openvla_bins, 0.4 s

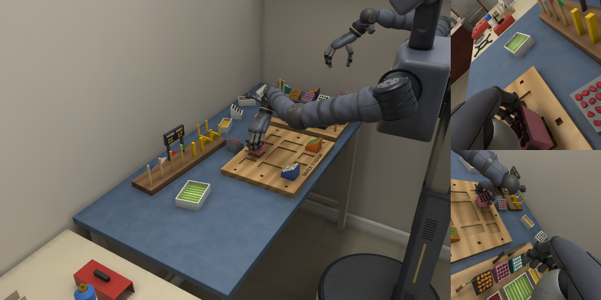R 488 -369 1810, 3 85 53, -100 3 1, 61, tips 15 8 124, 21 84 125, 4 85 125, -13 85 121, -27 87 109. L 125 -25 1756, 3 85 52, 56 -45 70, 49, tips 15 -15 124, 21 -79 125, 4 -79 126, -12 -79 122, -27 -76 109. Base. Camera 976, -3 -85 -53

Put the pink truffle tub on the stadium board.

128 128 128 128 128 128 163 128 128 128 128 128 128 128 128 128 128 128 128 128 128 128 127 133 130 128 127 123 92 128 128 128 128 128 128 128 128 128 128 128 128 128 128 128 128 128 128
